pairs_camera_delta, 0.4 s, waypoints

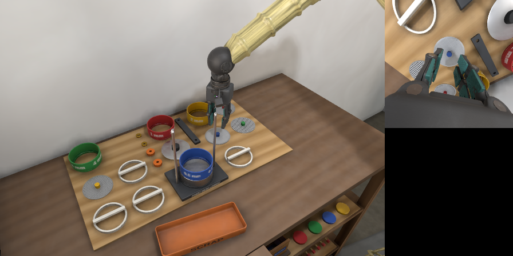R 95 -31 1036, 2 76 65, -92 -25 32, 36. Base. Camera 748, -3 -76 -65

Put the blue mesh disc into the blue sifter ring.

position x=+0 y=+45 z=+38 rotation rx=+0.1 ry=+0.2 rz=+0.1 grip=-1 | base forward=+0 left=+0 turn_left=+0.0
